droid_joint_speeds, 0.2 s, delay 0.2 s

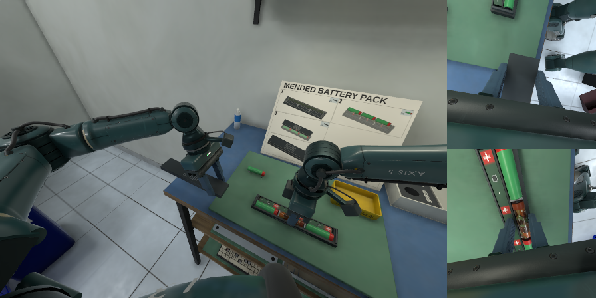R joints 101 31 -113 113 -88 70 4, 393 -96 38, 0 1 -100, -97 25 0, 24. L joints 76 50 -76 113 98 -80 136, 401 127 90, -10 -36 -93, -97 24 1, 47. Torso joints 326. Base. Camera 112 23 466, 75 21 -63, 27 -96 0

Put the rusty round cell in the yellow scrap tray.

[0.01, 0.00, 0.00, 0.01, 0.00, 0.01, 0.00, 0.89, 0.00, 0.00, 0.00, 0.00, 0.00, 0.00, 0.00, 0.66, 0.000, 0.000, 0.000, 0.00]
